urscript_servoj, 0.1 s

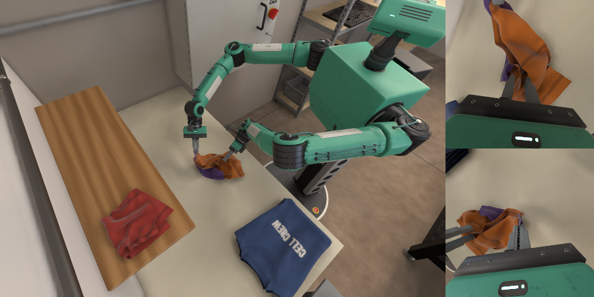R joints 79 35 -98 76 107 -48 -45, 711 -133 905, 14 52 -84, 97 -26 0, 3. L joints 89 -6 -126 92 51 -75 70, 565 -76 856, 60 16 -78, -53 -65 -54, 23. Torso joints 700. Base. Camera 818 473 1776, -22 -54 -81, -95 31 5
servoj([1.3702, 0.6106, -1.7090, 1.3200, 1.8717, -0.8361, -0.7802]) # right
rq_move(249) # right
servoj([1.5482, -0.1105, -2.2047, 1.6041, 0.8848, -1.3174, 1.2298]) # left
rq_move(202) # left
set_torso([0.700])
set_base([0.000, 0.000, 0.0000])

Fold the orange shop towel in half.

servoj([1.3702, 0.6103, -1.7088, 1.3195, 1.8721, -0.8366, -0.7813]) # right
rq_move(254) # right
servoj([1.5481, -0.1103, -2.2040, 1.6026, 0.8864, -1.3169, 1.2267]) # left
rq_move(216) # left
